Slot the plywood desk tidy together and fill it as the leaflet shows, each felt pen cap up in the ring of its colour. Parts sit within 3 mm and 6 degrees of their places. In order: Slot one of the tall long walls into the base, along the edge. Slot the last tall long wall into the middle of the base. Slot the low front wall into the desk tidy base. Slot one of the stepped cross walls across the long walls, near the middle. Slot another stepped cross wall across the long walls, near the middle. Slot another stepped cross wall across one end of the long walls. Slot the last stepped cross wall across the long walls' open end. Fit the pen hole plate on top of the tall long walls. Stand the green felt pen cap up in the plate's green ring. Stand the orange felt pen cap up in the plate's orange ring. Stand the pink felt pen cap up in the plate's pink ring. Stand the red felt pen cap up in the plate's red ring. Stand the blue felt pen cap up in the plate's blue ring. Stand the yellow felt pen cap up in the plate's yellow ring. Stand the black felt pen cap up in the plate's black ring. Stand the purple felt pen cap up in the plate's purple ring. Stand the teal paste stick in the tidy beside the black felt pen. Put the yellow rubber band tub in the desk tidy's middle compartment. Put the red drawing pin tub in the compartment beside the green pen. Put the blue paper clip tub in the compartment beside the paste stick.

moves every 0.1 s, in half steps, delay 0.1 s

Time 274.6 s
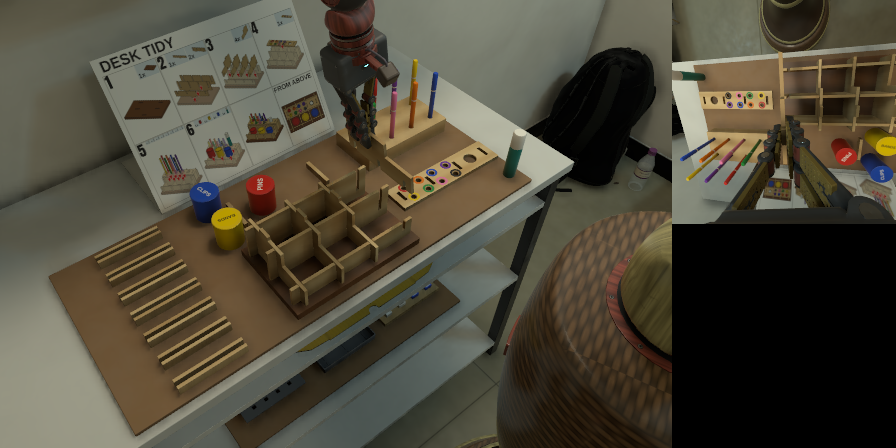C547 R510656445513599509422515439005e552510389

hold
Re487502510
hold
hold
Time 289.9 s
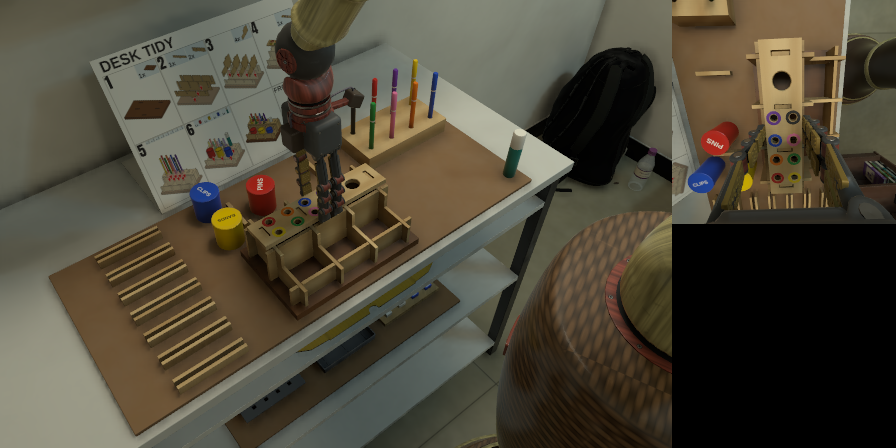C547 R490677427503600498562496422057e537523391

R500502500
hold
hold
R503500500500500500515
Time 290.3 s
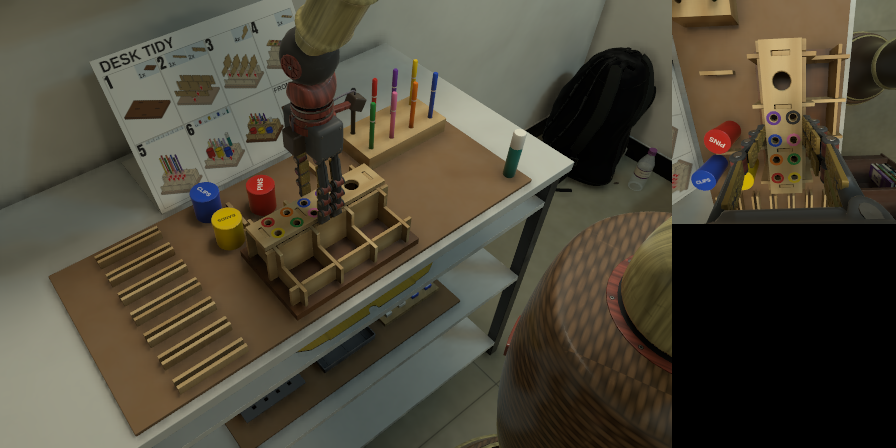C547 R490678427501600500562500422057e537523390

hold
hold
hold
hold
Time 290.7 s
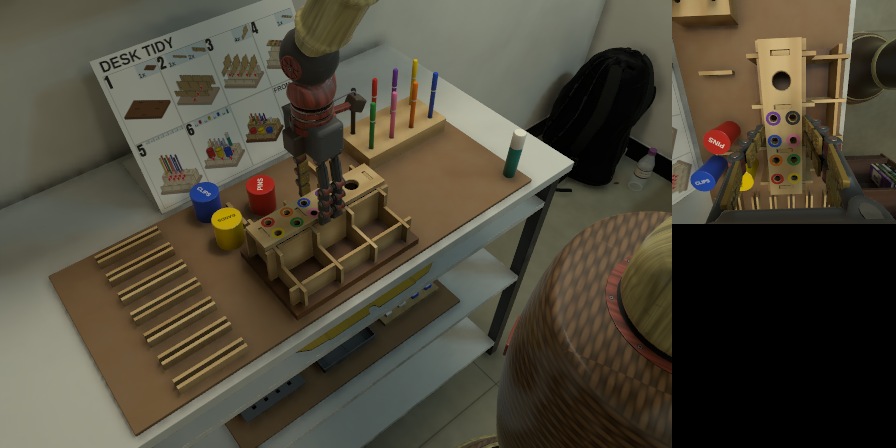C547 R490678427501600500562500422064e537523390

hold
hold
hold
R502484501
R503468503500502500460
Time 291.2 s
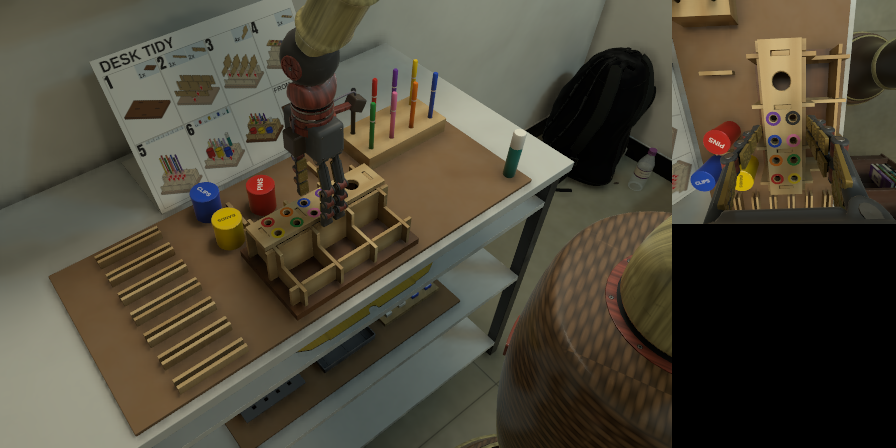C547 R490678427501600500562500422072e537523390

R507454513500510500460
R514450524500520500460
R521458543499536502500
R529470560500548500500
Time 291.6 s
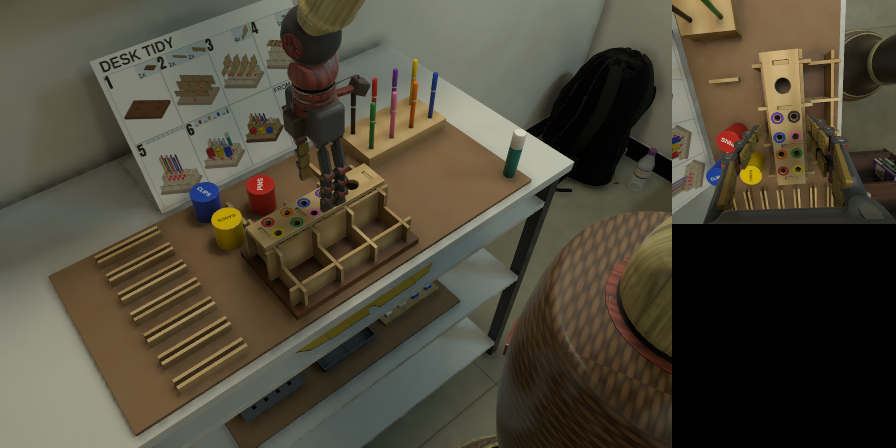C547 R491670429501600500556500417072e541518389

R532478568500554500460
R532480568500556500466
R532478568500558500500
R534478569500558500500
